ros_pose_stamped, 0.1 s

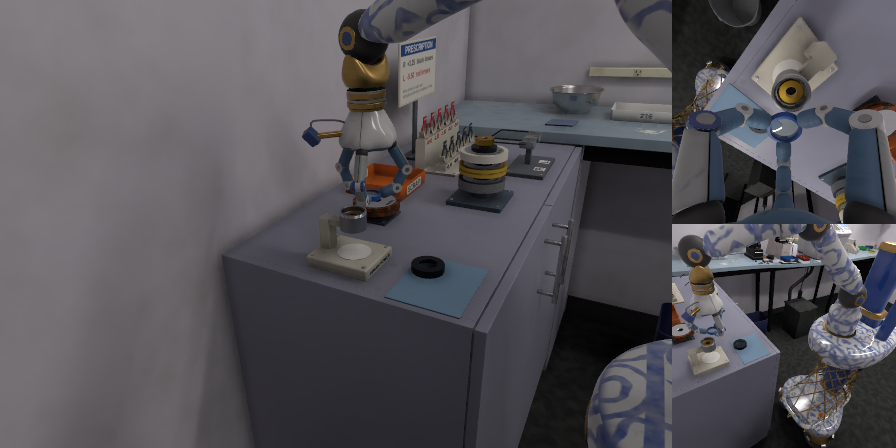R 594 -151 121, -1 1 -100, 24 -97 -1, 32, tips 0 -24 131, 22 12 131, -21 12 131. Base. Camera 247 488 410, 50 -76 -42, -85 -53 -5
pose: {position: {x: 0.5940, y: -0.1505, z: 0.1211}, orientation: {x: -0.992, y: -0.123, z: 0.007, w: 0.005}}
gripper: {position: 0.0323}
thumb: {thumb_x: 0.0000, thumb_y: -0.0236, thumb_z: 0.1313}
index: {index_x: 0.0215, index_y: 0.0115, index_z: 0.1310}
middle: {middle_x: -0.0214, middle_y: 0.0118, middle_z: 0.1314}
base: {forward: 0.0000, left: 0.0000, turn_left: 0.000}

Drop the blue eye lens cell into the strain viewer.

pose: {position: {x: 0.6009, y: -0.1528, z: 0.1208}, orientation: {x: -0.992, y: -0.123, z: 0.003, w: 0.003}}
gripper: {position: 0.0173}
thumb: {thumb_x: 0.0000, thumb_y: -0.0183, thumb_z: 0.1285}
index: {index_x: 0.0123, index_y: 0.0067, index_z: 0.1262}
middle: {middle_x: -0.0128, middle_y: 0.0078, middle_z: 0.1263}
base: {forward: -0.0001, left: -0.0001, turn_left: 0.000}
